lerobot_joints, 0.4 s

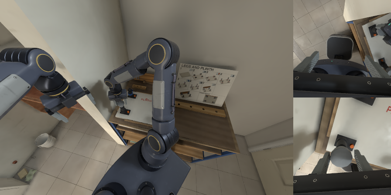R joints 8 25 14 108 -32 54 -119, 432 -218 145, 0 1 -100, -60 -80 0, 57. L joints -44 25 0 80 -14 89 47, 377 -14 366, 0 0 -100, 0 -100 0, 110. Torso joints 580. Base. Head -46 52. Camera 24 -55 727, 42 -45 -79, -73 -69 0
{"right_j1.pos": 8.2, "right_j2.pos": 25.1, "right_j3.pos": 13.7, "right_j4.pos": 107.7, "right_j5.pos": -32.0, "right_j6.pos": 54.2, "right_j7.pos": -118.6, "right_grip.pos": 52, "left_j1.pos": -44.4, "left_j2.pos": 24.8, "left_j3.pos": 0.5, "left_j4.pos": 80.3, "left_j5.pos": -14.3, "left_j6.pos": 89.4, "left_j7.pos": 46.8, "left_grip.pos": 100, "t1.pos": 580.3, "forward.pos": 0.0, "left.pos": 0.0, "turn_left.pos": 0.0, "pan.pos": -46.5, "tilt.pos": 52.1}

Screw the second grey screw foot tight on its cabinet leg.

{"right_j1.pos": 8.0, "right_j2.pos": 25.1, "right_j3.pos": 13.8, "right_j4.pos": 107.9, "right_j5.pos": -32.7, "right_j6.pos": 54.1, "right_j7.pos": -119.4, "right_grip.pos": 39, "left_j1.pos": -44.3, "left_j2.pos": 24.8, "left_j3.pos": 0.5, "left_j4.pos": 80.3, "left_j5.pos": -14.3, "left_j6.pos": 89.4, "left_j7.pos": 46.8, "left_grip.pos": 100, "t1.pos": 580.3, "forward.pos": 0.0, "left.pos": 0.0, "turn_left.pos": 0.0, "pan.pos": -46.4, "tilt.pos": 52.1}
